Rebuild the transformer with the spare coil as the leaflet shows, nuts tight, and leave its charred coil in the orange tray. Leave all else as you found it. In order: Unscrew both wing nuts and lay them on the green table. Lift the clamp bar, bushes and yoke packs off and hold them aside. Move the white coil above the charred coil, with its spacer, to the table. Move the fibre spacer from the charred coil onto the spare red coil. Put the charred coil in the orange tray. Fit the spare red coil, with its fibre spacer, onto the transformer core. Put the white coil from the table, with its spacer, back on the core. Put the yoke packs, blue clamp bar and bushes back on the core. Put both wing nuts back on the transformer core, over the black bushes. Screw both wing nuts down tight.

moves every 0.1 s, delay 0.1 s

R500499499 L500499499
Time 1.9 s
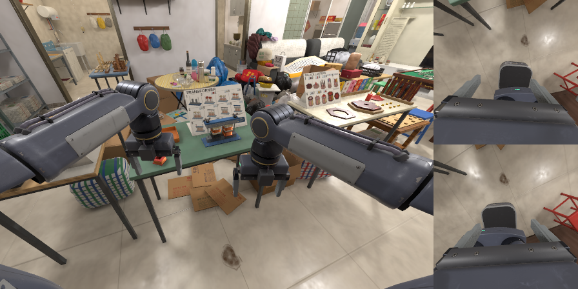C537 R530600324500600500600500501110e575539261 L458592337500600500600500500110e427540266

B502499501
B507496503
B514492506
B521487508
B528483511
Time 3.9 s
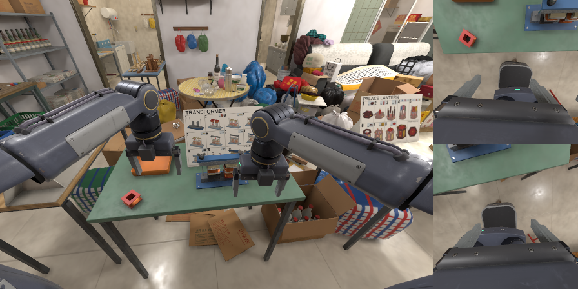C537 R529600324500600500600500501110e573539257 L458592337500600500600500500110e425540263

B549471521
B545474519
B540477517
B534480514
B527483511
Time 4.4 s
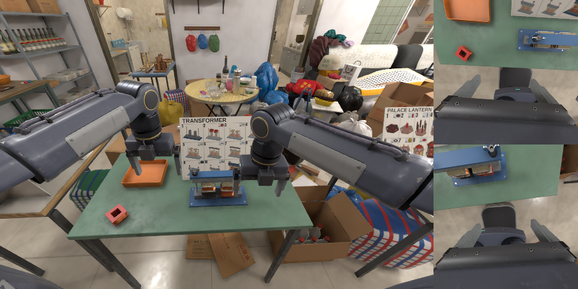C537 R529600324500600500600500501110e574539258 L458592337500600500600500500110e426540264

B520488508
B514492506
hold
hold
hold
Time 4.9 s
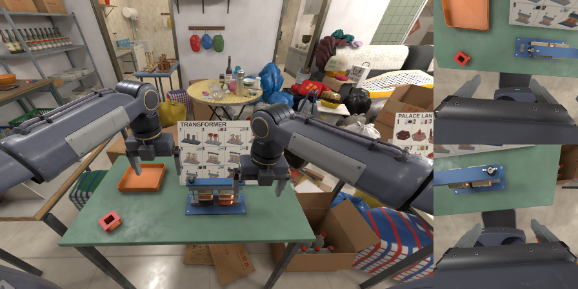C537 R529600324500600500600500501110e575539260 L458592337500600500600500500110e427540265

hold
hold
hold
hold
R498501505500496500500 L503502502500506500500
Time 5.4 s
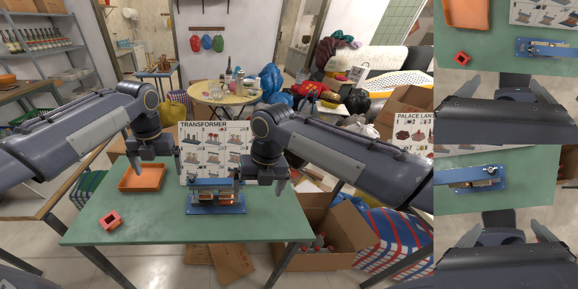C537 R530600324500600500600500500110e575539261 L458592338500600500600500500110e427540266

R497502511500491500500 L507505506500512500500
R495503518500487500500 L510508509500516500500
R494504520500484500460 L511508510500517500500
R493504522501483500460 L511508510500518500500
R493504522501483500460 L511508510501518500460
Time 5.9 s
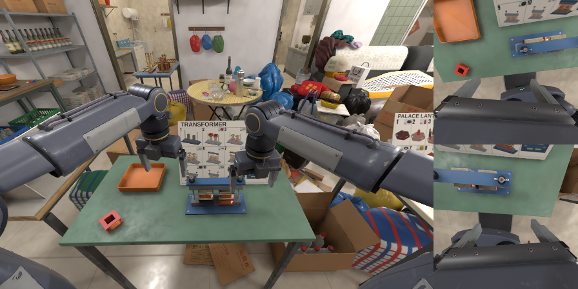C537 R527602332500600499598500521110e572539267 L462596342500600499597500477110e429540270

R494504522500483500500 L510508509501518500460
R493504523500482500460 L511508510500518500460
R493504523501482500460 L511509510500518500500
R494504522501483500467 L511509510500518500500
R494504522500483500500 L511508509501518500460
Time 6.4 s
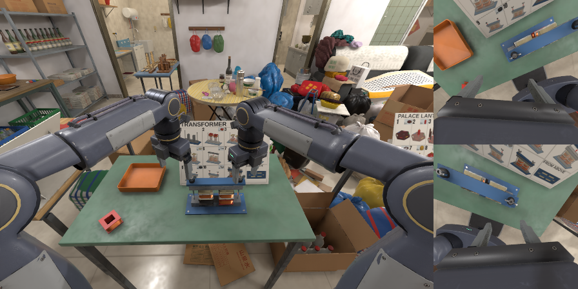C537 R524604344500600500587500550056e567542278 L468600347500600500585500447093e432542277

R493505523500483500500 L512508510501518500460
R494504520500485500500 L511508510500518500473
R495503516501488500500 L511508510500518500500
R497501509501493500500 L510508509500517500500
L509506508501515500500
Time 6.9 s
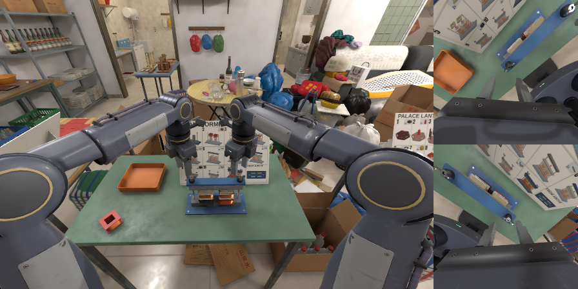C537 R521606355500600500571500571044e563545288 L474605353500600500563500422044e434544284

R500499499500499500500 L505504505501509500500
L502501501
hold
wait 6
L500499498
hold
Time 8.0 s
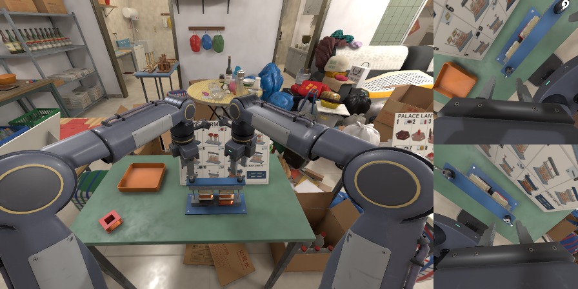C537 R521606355500600500570500572044e563546289 L476606355500600501554501416044e435545287

R500499498
hold
hold
R503503498501499500500 L504503498
R507509498501498501500 L508509497
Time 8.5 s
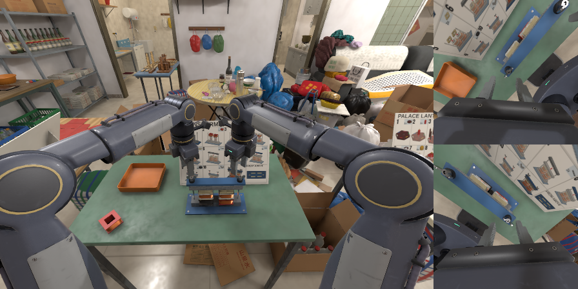C537 R521606355500600500570500572044e563546289 L476606354500600501554501416044e435545287

R507517498 L508517497499500500500
R505522498500499500500 L505523498
R501520498 L501522499
R498514499 L499516497
R489508501 L495508489501502499500
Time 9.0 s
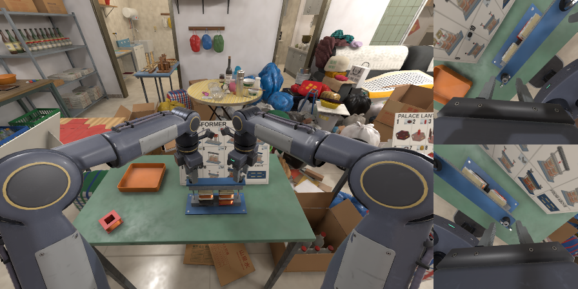C537 R523616354500600500568500573044e565546289 L478616354500600500554500416044e436546289

R480502501 L492502480501504500500
R478499497 L494499478500506500500
R483499492 L500499481500506500500
R488500488 L506499483499506500500
R492499484 L510499485499506500500
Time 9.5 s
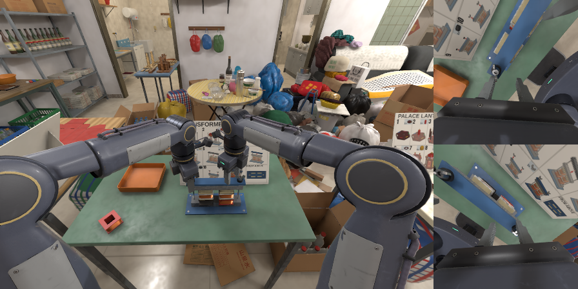C537 R514617353500600500568500573044e561546291 L476618345500600501548500412045e432544282

R500499481 L515498491499506500500
R509499480500499500500 L519498499500505500500
R516499482 L521499506500505500500
R520499486 L520499510500506500500
R520499496 L511499513500506500500
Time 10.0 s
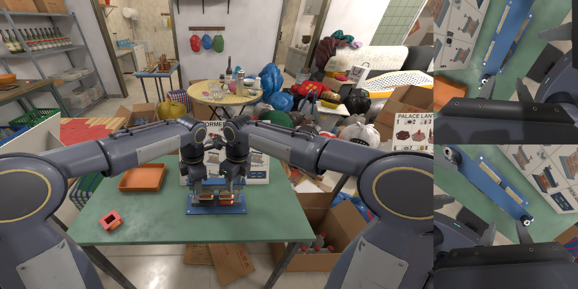C537 R517617345500600501567499574044e565544285 L485617345500600500539500408044e435544284

R517499505 L501500515500506500500
R513500511 L494500515500505499500
R510500514500500500500 L491500513501505500500
R501500517 L485500507501505500500
R491499518 L479500501500506500500
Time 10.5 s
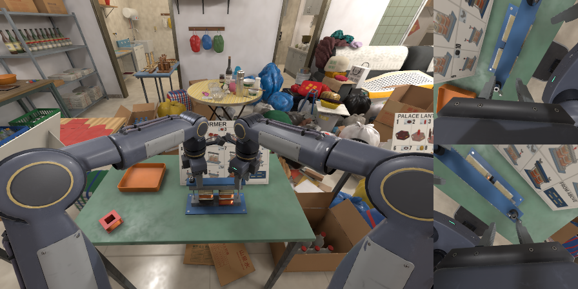C537 R524617349499600500567500574044e567544284 L484617352500600500529500404044e437547290

R483499516 L475499494500506500500
R480499512500499500500 L476499491500505500500
R480499502 L484499486500505500500
R483499493 L493499483500505500500
R487499487 L501499482500506500500
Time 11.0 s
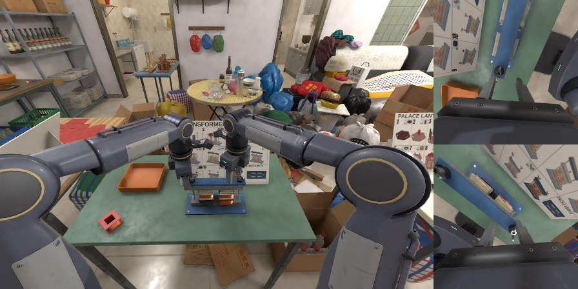C537 R516617354500600500567500574045e562547291 L474617348500600500519500402045e431545284

R491499484 L505499483500506500500
R499499481 L512499488500506500500
R509499480 L518499494500505500500
R517499483500500500500 L522499500499505500500
R520499486 L522499503499506500500
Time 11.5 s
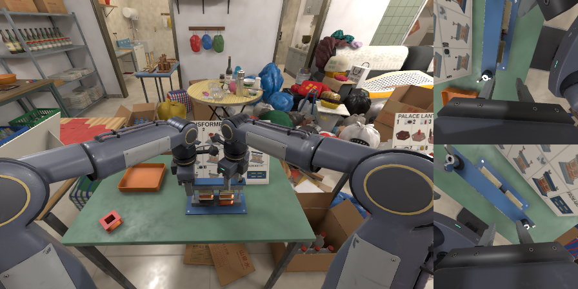C537 R515617346500600500566500575044e563544287 L479617343500600500510500401045e431544281

R521499496500500500500 L516499508500506500500
R518499505 L507500513501506500500
R513500511 L500500516500506500500
R509500514500500499500 L495500516500506500500
R501500517 L488500512500505500500
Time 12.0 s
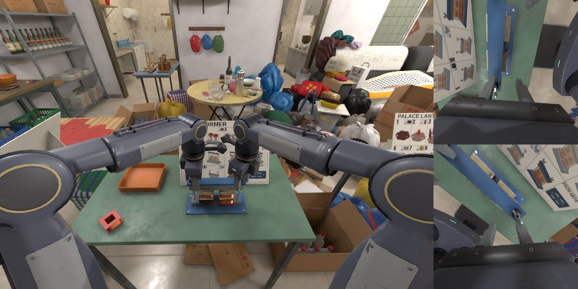C537 R523617347499600500566500575044e568543283 L484617349500600499499499400044e435546288

R491499518 L480499507501505500500
R483499515 L476499502501505500500
R480499511 L474499499501505500500
R481499502500499500500 L480500492500505500500
R484499493 L489499486500506500500
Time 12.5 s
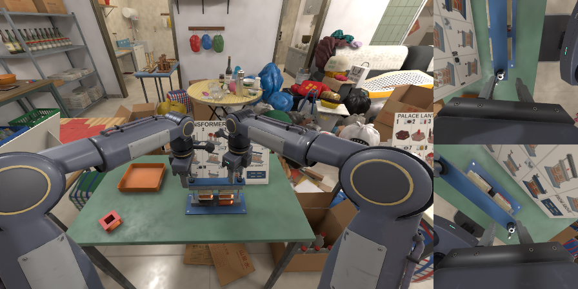C537 R518617355500600500566500575044e563546290 L474617351500600500490500401044e431546287

R487499487 L495499483500506501500
R491499483 L500499482500505501500
R499499480 L508499484500505500500
R509499480 L516499488500505500500
R517499484500499500500 L521499494500506500500
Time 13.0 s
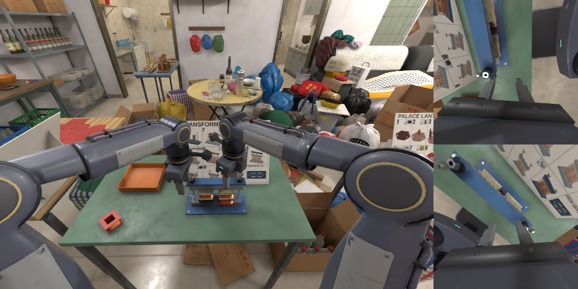C537 R514616348500600500565500576045e562545288 L474617344500600500480500402045e428544281

R521500487 L522499497499506500500
R520499496 L518499504499506500500
R517499505 L511499511500506500500
R513500512 L505500515500506499500
R509500515 L501499516501506499500
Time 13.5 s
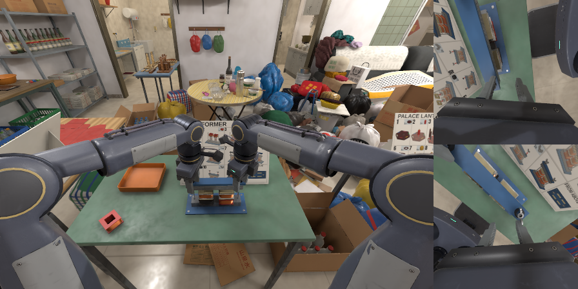C537 R523616346500600500565500576044e567543283 L481617346500600500470499405044e432546286

R500500517 L493499515501505500500
R491499517 L484500513500505500500
R483499515 L477500509500505500500
R479499511501499500500 L475500506500506500500
R480499502 L479499498501505500500
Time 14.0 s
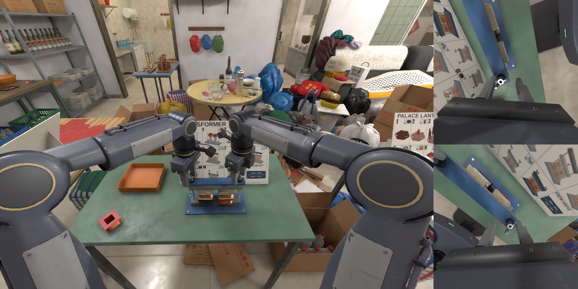C537 R519616354500600500565500576044e564546289 L475617352500600500461500408044e430548289

R484499493 L486499490500505500500
R488499486 L491499485500506500500
R491499483 L494499484500506501500
R499499480 L503499483500505501500
R509499480 L512499484500505500500
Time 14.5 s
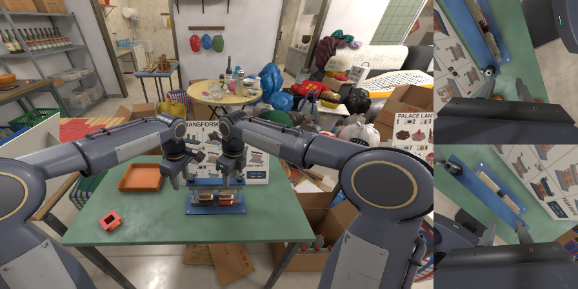C537 R513616350500600501564499577044e561545289 L470617347500600500452500412045e427546283

R518499483 L518499487500506500500
R521499487499499500500 L520499490500506500500
R520499496 L519499498500506500500
R517500506 L514499507500506500500
R513500512 L509499513500506500500
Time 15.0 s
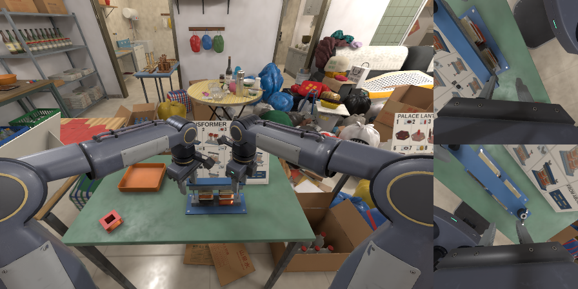C537 R521616345500600500563500578044e567543282 L478617344500600500444500417044e428545284

R509500515 L506499515500506499500
R500500517 L499500517500506499500
R493499517 L492499517500505500500
R494499514 L494499514
R500498510501500500460 L500499510501501500460
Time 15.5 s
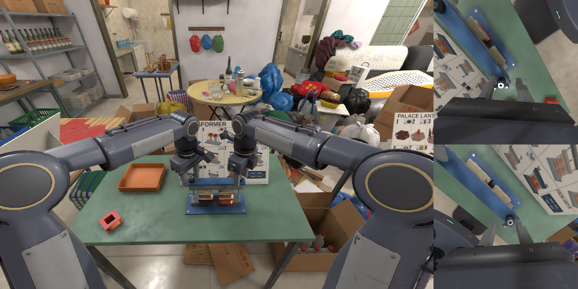C537 R522616352500600500563500577044e565545287 L478616352500600499436499423044e430548290

R503499505501500500460 L503499505501500500460
R502499501500500500460 L502499501500500500460
R500500499500500500466 L500500499
L500500499500500500467
hold
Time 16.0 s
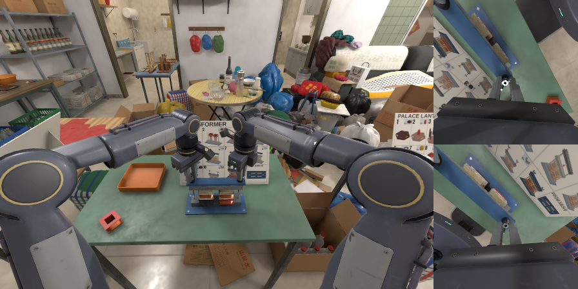C537 R523616355500600500564500577013e565546289 L478617354500600500435500424013e431549292

hold
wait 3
R500500499500476500500 L500500499500477500500
R500500499500453500500 L500500499500453500500
R499500499500443500500 L500500499500443500500
R499500498500443500500 L500500499500443500500
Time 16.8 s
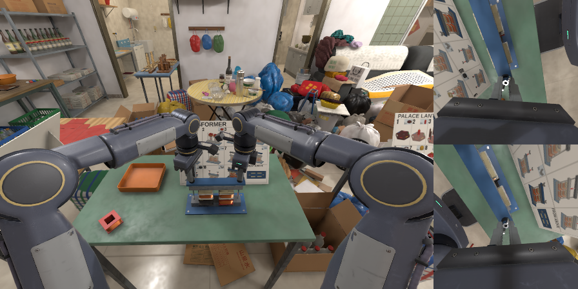C537 R523616355500600500526500597013e566546290 L478617354500600500473500404013e432548291

R499500498500443500500 L500500498500443500500
R499500498500442500500 L500500498500442500500
R499500498500441500500 L500500498500441500500
R500500498500446500500 L500499498500446500500
R500499498500464500500 L500498498500465500500
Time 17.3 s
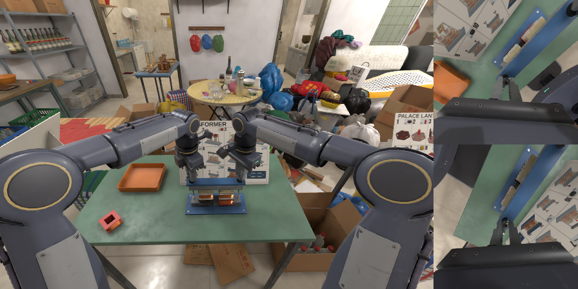C537 R523616355500600501431500572013e570549292 L478617354500600500568500427013e437546288

R500497497 L500497498500486500500
hold
R500498497499500500500 L500497497
hold
hold
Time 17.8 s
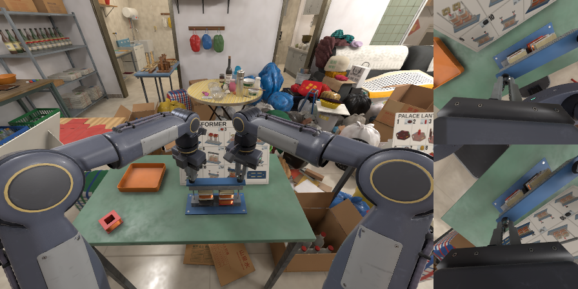C537 R523615355500600501416499555013e571550292 L478616354500600500583500444013e438545287

R500492496 L499493498
R502486494500502500500 L498487496
R505486490500504500500 L495485490500503500500
R510493484500505500500 L491490483500505500500
R515505476500507500500 L486501475500507500500
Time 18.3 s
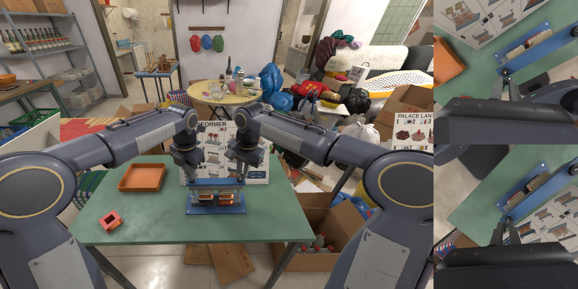C537 R524611352500600500418500558013e572548290 L477611351500600500581500441013e437544285

R520517469500510500500 L482512468500509500500
R522527464500512500500 L479525464499511500500
R522532464500511500500 L480533465499510500500
R519538469499509500500 L483540470500508500500
R516544475499508500500 L486544476500507500500
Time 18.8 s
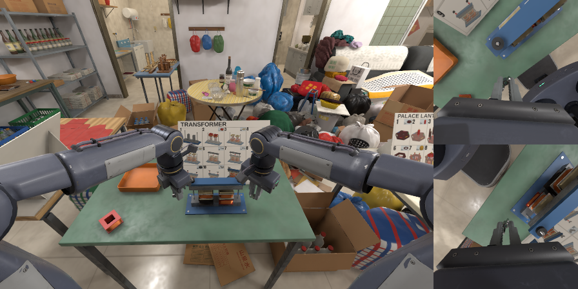C537 R534623336500600501429499571013e578544276 L468622335500600500570500429013e429541273

R510547483500506500500 L491548483500505500500
R506547490 L494549489500503500500
R503545495500501500500 L497547493
R501540498 L498542496500501500500
R500530499 L500532498
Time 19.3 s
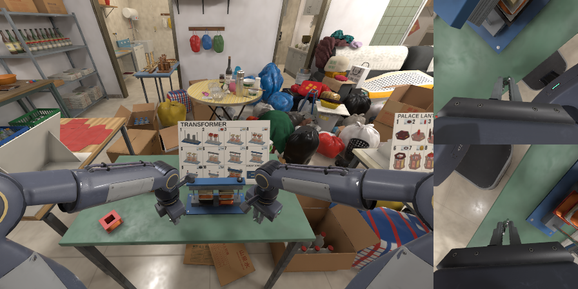C537 R539647330500600500435500576013e580545278 L464647329500600499566499425013e428542275

R500519499 L500520499
R500511499 L500510499
R500505499501500500532 L500505499501500500531
R500501500
R500500500 L500501500
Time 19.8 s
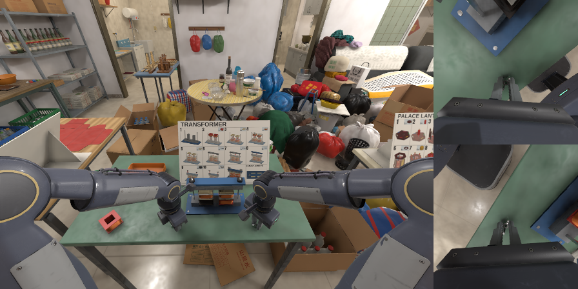C537 R539655330500600500435499576013e579547284 L464655328500600500565500424013e429544281

L500500500
hold
hold
hold
hold
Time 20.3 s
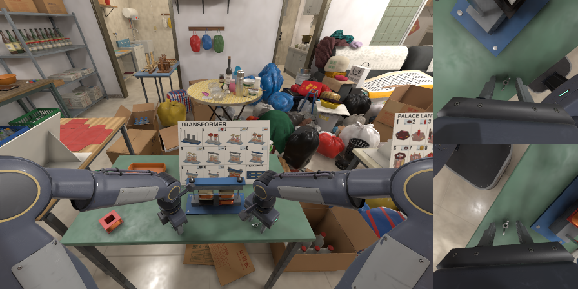C537 R539655330500600501435499576045e579547284 L464656329500600500565500424044e430544282

hold
R499493499 L497492502500503500500
R499484499 L494484505500508500500
R499471499 L489474508500513500500
R498462500500501500500 L487468510500517500532
R495454503500503500500 L485463512500519500500
